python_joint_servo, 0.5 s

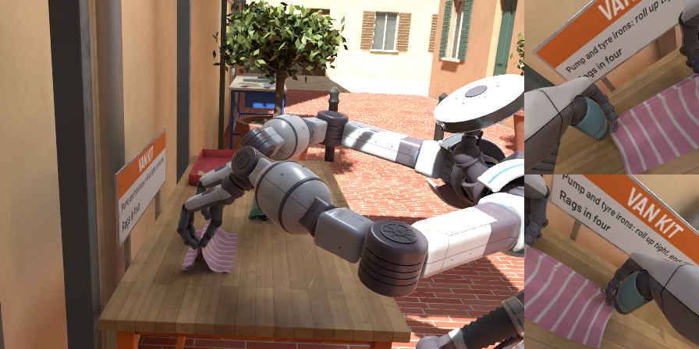R joints 137 36 -96 96 61 -70 67, 891 -88 927, 7 0 -100, 100 -1 7, 0, tips 21 50 152, 30 69 154, 6 65 152. L joints 123 40 -77 96 55 -77 55, 900 136 928, 7 0 -100, -100 2 -7, 0, tips 22 -49 152, 30 -69 154, 6 -69 153. Torso joints 266. Base. Camera 749 1429 1459, 0 -97 -26, -100 -1 4
right.servo_j([2.396, 0.636, -1.679, 1.675, 1.067, -1.224, 1.165])
right.gripper.move(0.000)
right.move_thumb(0.021, 0.050, 0.152)
right.move_index(0.030, 0.069, 0.154)
right.move_middle(0.006, 0.065, 0.152)
left.servo_j([2.155, 0.700, -1.344, 1.667, 0.961, -1.336, 0.955])
left.gripper.move(0.000)
left.move_thumb(0.022, -0.049, 0.152)
left.move_index(0.030, -0.069, 0.154)
left.move_middle(0.006, -0.069, 0.153)
torso.move(0.266)
base.move(0.000, 0.000, 0.000)

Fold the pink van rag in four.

right.servo_j([2.431, 0.641, -1.665, 1.687, 1.074, -1.235, 1.156])
right.move_thumb(0.024, 0.064, 0.147)
right.move_index(0.029, 0.058, 0.150)
left.servo_j([2.186, 0.699, -1.322, 1.687, 0.950, -1.369, 0.968])
left.move_thumb(0.023, -0.061, 0.147)
left.move_index(0.029, -0.060, 0.151)
left.move_middle(0.006, -0.066, 0.152)
torso.move(0.267)
